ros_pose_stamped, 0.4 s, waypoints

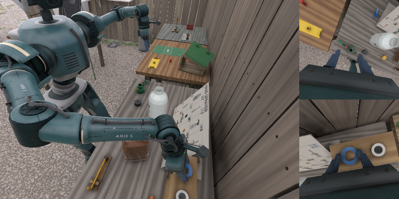R 672 -309 232, 42 0 -91, 0 -100 0, 54. L 360 359 337, 17 2 -98, 20 -98 1, 54. Base. Camera 594 -553 746, -16 72 -68, 97 25 3
right_pose: {position: {x: 0.6720, y: -0.3086, z: 0.2319}, orientation: {x: 0.977, y: -0.001, z: 0.214, w: 0.001}}
right_gripper: {position: 0.0538}
left_pose: {position: {x: 0.3598, y: 0.3587, z: 0.3369}, orientation: {x: -0.991, y: -0.099, z: -0.088, w: 0.003}}
left_gripper: {position: 0.0542}
base: {forward: 0.0000, left: 0.0000, turn_left: 0.000}

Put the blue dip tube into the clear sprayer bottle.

right_pose: {position: {x: 0.6722, y: -0.3086, z: 0.2733}, orientation: {x: 0.977, y: -0.001, z: 0.214, w: 0.001}}
right_gripper: {position: 0.0527}
base: {forward: -0.0002, left: 0.0001, turn_left: 0.000}
